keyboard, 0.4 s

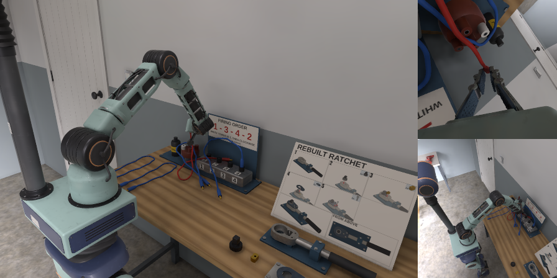R -82 563 1428, -23 42 88, -96 -26 -13, 14. Base. Camera 737, 0 40 92, 100 -1 0

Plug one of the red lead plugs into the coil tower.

> a17 r68 s26 k4 e1 l3 x14
